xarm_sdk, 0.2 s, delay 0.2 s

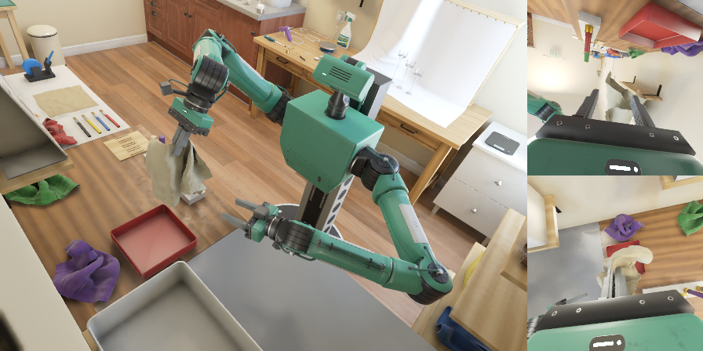R 685 -76 1185, 49 0 -87, 0 -100 0, 2. L 590 60 1009, 28 -95 -15, 96 28 0, 60. Base. Camera 1036 499 1727, -58 -46 -67, -71 69 14
right.set_servo_cartesian([685.3, -76.0, 1185.4, -180.0, -29.5, 0.1])
right.set_gripper_position(16)
left.set_servo_cartesian([589.7, 59.9, 1009.4, 179.9, 81.5, 106.1])
left.set_gripper_position(464)
base.move(0.0, 0.0, 0.0)

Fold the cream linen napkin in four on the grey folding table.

right.set_servo_cartesian([685.8, -76.8, 1185.0, -180.0, -29.5, 0.2])
right.set_gripper_position(0)
left.set_servo_cartesian([588.3, -2.0, 999.0, 178.5, 81.9, 107.2])
base.move(-0.1, 0.2, 0.0)
